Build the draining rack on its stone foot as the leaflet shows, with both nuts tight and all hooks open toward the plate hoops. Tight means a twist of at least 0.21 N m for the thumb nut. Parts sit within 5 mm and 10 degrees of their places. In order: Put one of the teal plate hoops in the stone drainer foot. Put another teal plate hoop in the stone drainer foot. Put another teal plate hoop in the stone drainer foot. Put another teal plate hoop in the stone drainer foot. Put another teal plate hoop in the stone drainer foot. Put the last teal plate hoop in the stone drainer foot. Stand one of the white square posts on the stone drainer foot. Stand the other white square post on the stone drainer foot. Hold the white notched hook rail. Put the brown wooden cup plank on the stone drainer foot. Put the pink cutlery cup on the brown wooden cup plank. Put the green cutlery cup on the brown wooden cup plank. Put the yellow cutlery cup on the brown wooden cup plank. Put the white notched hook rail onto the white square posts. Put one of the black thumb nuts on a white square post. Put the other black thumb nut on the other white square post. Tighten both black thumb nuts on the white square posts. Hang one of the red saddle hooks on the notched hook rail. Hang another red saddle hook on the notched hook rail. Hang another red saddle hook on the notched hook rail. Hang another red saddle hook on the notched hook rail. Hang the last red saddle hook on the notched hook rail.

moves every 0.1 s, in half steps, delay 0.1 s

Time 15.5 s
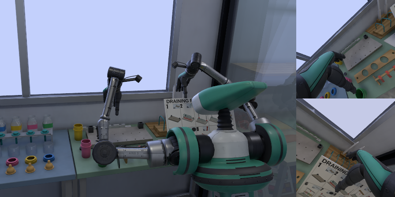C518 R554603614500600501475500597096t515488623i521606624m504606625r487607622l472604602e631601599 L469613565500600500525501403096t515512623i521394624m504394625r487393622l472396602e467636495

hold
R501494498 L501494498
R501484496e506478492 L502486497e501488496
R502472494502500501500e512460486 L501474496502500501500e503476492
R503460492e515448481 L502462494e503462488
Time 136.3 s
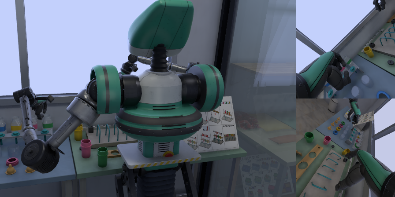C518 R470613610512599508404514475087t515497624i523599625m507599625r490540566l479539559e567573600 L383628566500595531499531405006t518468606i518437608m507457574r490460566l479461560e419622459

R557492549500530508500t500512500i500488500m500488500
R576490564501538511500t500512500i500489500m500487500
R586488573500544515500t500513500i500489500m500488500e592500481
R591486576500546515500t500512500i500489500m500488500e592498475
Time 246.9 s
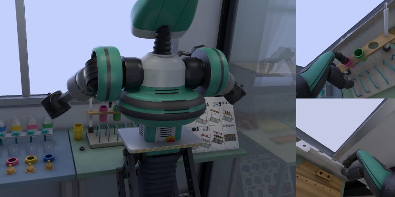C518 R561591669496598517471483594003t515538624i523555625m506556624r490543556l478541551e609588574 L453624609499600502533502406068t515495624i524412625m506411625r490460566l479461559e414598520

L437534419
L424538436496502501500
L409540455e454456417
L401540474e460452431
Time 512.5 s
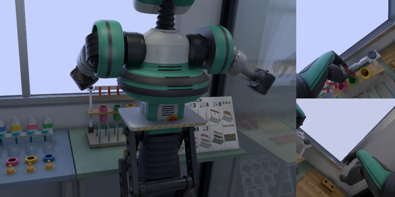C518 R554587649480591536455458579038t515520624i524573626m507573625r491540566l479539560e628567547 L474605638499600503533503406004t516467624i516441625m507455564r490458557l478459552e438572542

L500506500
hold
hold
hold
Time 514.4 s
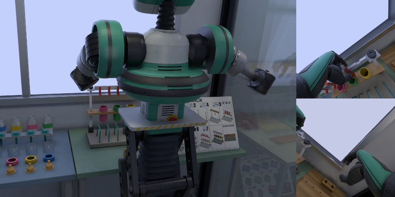C518 R554587649480591536455458579038t515520624i524573626m507573625r491540566l479539560e628567547 L474606638499600503533503406016t516475625i515431626m507457572r490459564l479461559e438572542

Lm500500502r500500502
Lm500500502
L501494498m499499502r500501501
L499486498
L502474494m500499501
L509462490
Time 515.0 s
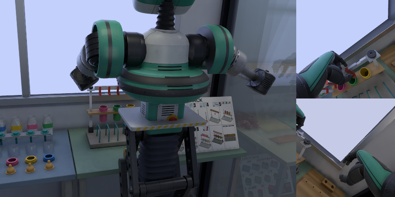C518 R554587649480591536455458579038t515520624i524573626m507573625r491540566l479539560e628567547 L474605638499600503533503406016t516475625i515431626m506457574r490460566l479461559e438572542

L523460475t499502500i499498500
L539464455e498498501
L552482437i500499500
L561504427
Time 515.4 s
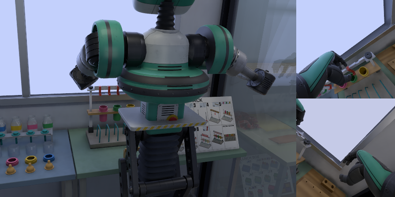C518 R554587649480591536455458579038t515520624i524573626m507573625r491540566l479539560e628567547 L479597633499600503533503406018t515476625i515430626m506456575r490460566l479461559e437571542

L566530424498500501500
L565550426
L563562428
L562566430e518534478
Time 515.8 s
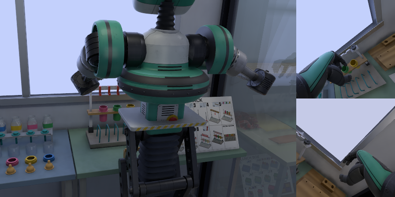C518 R554587649480591536455458579038t515520624i524573626m507573625r491540566l479539560e628567547 L493602618498600503533503406019t515477625i515430626m506456575r490460566l479461559e440578538

L562568432498498499500
L560568431
L560568429
L562568430
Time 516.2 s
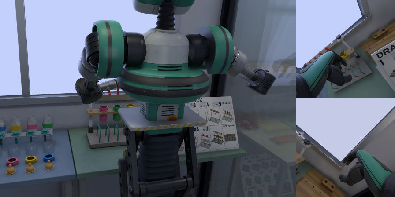C518 R554587649480591536455458579038t515520624i524573626m507573625r491540566l479539560e628567547 L506617603498600502534503406019t515477625i515430626m506456575r490460566l479461559e445585533

L562568432498500501500
L562568432e537524477
L560568431e537522477
L559568433e540524474
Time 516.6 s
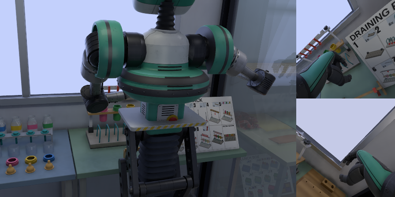C518 R554587649480591536455458579038t515520624i524573626m507573625r491540566l479539560e628567547 L521634587497600501534502406019t515477625i515430626m506456575r490460566l479461559e455593527

L553566442e538522473
L542562453e533518478
L527556468498500499500e524512481
L515550483e516508486
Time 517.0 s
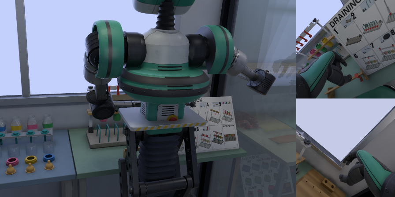C518 R554587649480591536455458579038t515520624i524573626m507573625r491540566l479539560e628567547 L531646576497600501533502406019t515477625i515430626m506456575r490460566l479461559e461596523

L505536495e508504492
L500524500
L500512500
L500504500
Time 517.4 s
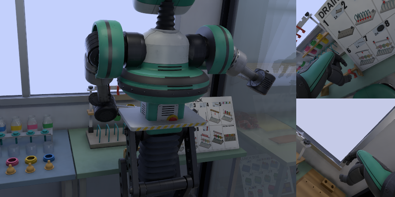C518 R554587649480591536455458579038t515520624i524573626m507573625r491540566l479539560e628567547 L533655574497600500533501406019t515477625i515430626m506456575r490460566l479461559e463598521

hold
hold
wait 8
L496504501500502500500
L494510500500504500500
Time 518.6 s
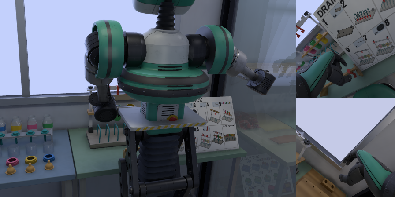C518 R554587649480591536455458579038t515520624i524573626m507573625r491540566l479539560e628567547 L533656574497600500533501406019t515477625i515430626m506456575r490460566l479461559e463598520

L489518501500506500500
L489524503501506498500t500499500i500501500
L491526502
L496524501500502500500
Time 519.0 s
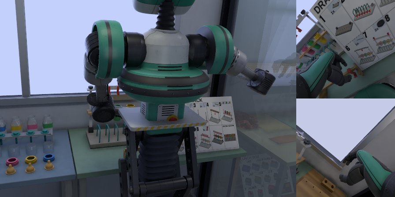C518 R554587649480591536455458579038t515520624i524573626m507573625r491540566l479539560e628567547 L531659575497600500530501405019t515477625i515430626m506456575r490460566l479461559e461598520

L498518499
L500510500
hold
hold
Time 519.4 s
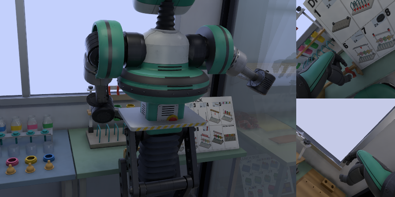C518 R554587649480591536455458579038t515520624i524573626m507573625r491540566l479539560e628567547 L530663575497600500529501404018t515476625i515431626m506456575r490460566l479461559e461598519

Lt500496500i500504500
L500500500t500494500i500506500
Lt500494500i500506500
Lt500495500i500506500
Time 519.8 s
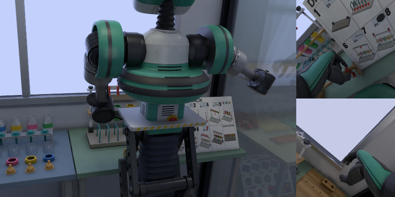C518 R554587649480591536455458579038t515520624i524573626m507573625r491540566l479539560e628567547 L530663575497600500529501404010t515471625i515436626m506456575r490460566l479461559e461598519

Lt500495500i500506500
Lt500495500i501507500
Lt500497500
Lt500495498i501506498m500500499r500500499
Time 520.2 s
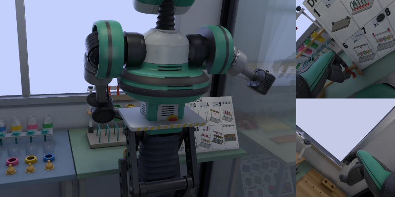C518 R554587649480591536455458579038t515520624i524573626m507573625r491540566l479539560e628567547 L530663575497600500529501404004t515468625i516440627m506456575r490460566l479461559e461598519

Lt501492497i501508496m500500497r500500497l500500498
Li501508497
Lt501490498i502509498m500500497r500500497l501500497
Li501509498m500500497r500500497
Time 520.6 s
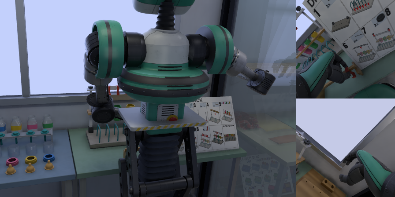C518 R554587649480591536455458579038t515520624i524573626m507573625r491540566l479539560e628567547 L530663575497600500529501404003t515467624i516441626m507456572r490460563l479461557e461598519

Li501510497m500500497r500500497l501499497
hold
L501494498m500500497r500499497l500499498
L501488498
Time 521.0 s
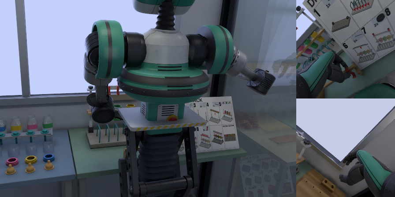C518 R554587649480591536455458579038t515520624i524573626m507573625r491540566l479539560e628567547 L530663575497600500529501404003t515467625i516441626m507456568r490460560l479460554e461598519

L501474498
L501462496m500500497r500499499l500499499
L500450492e489494510
L501448490e491494512
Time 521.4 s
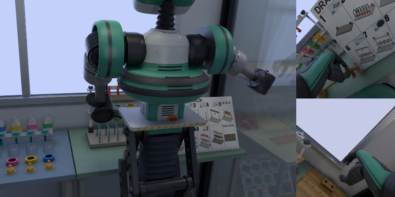C518 R554587649480591536455458579038t515520624i524573626m507573625r491540566l479539560e628567547 L531657574498600500529501404003t515467625i516441626m507456565r490459558l479459553e460598519

L502456492r500499499
L501470496
L501486498
hold
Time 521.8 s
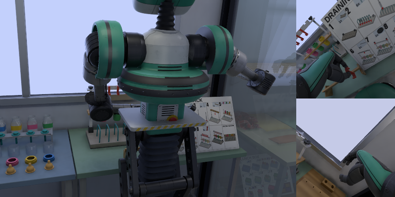C518 R554587649480591536455458579038t515520624i524573626m507573625r491540566l479539560e628567547 L531649573498600501529501404003t515467625i516441626m507456564r490458557l479459552e459597521

hold
L494490509
L486480521
L473466540
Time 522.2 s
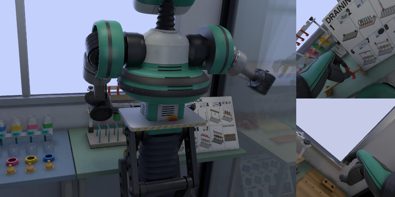C518 R554587649480591536455458579038t515520624i524573626m507573625r491540566l479539560e628567547 L530648574497600501529501404003t515467625i516441626m507456564r490458557l479459552e459597521

L462452558
L454442572501498498500e469474531
L450434580e470468535
L447432583e472468536
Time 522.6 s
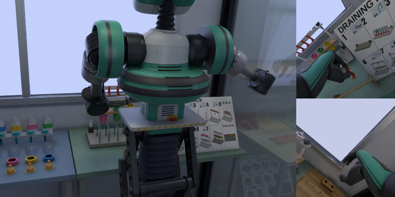C518 R554587649480591536455458579038t515520624i524573626m507573625r491540566l479539560e628567547 L522637587498600501530501405003t515467625i516441626m507456564r490458557l479459552e454594526

L447432581500498500500e474468534
L447432581e479466534
L447432581502498501500e481464532
L447432581502498499500e483462531
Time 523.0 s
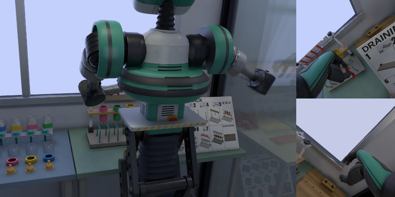C518 R554587649480591536455458579038t515520624i524573626m507573625r491540566l479539560e628567547 L509620606498600501531501405003t515467625i516441626m507456564r490458557l479459552e447584535

L449432582e487462532
L449432582e491458533
L449434582e495456534
L449432582501498498500e499452535
